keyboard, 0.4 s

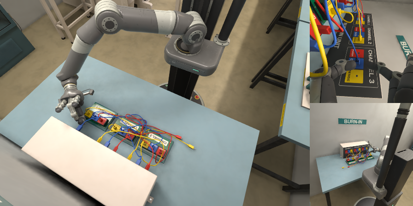R -334 703 291, 41 1 -91, 2 -100 -1, 26, tips 0 -26 158, 30 125 157, 0 23 160, -30 125 157. Base. Camera 839, 1 87 49, 100 -1 0

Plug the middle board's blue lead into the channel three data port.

> d4 f8 s24
